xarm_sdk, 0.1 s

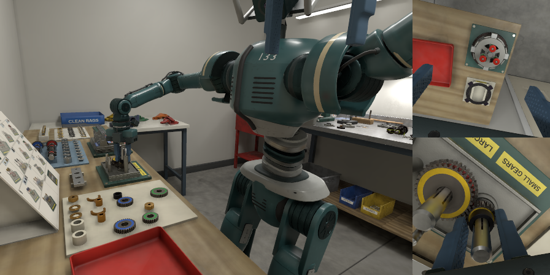R 367 -449 66, 0 0 -100, -77 63 0, 33. L 289 300 433, 0 0 -100, 0 100 0, 110. Base. Camera 564 515 379, -50 -83 -23, -86 51 3
right.set_servo_cartesian([366.9, -449.5, 66.5, -179.9, 0.0, -129.3])
right.set_gripper_position(255)
left.set_servo_cartesian([288.7, 300.2, 433.1, -180.0, 0.0, -180.0])
left.set_gripper_position(850)
base.move(0.0, 0.0, 0.0)

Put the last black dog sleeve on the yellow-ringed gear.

right.set_servo_cartesian([366.9, -449.5, 73.5, -179.9, 0.0, -129.3])
right.set_gripper_position(317)
base.move(0.0, 0.1, 0.0)
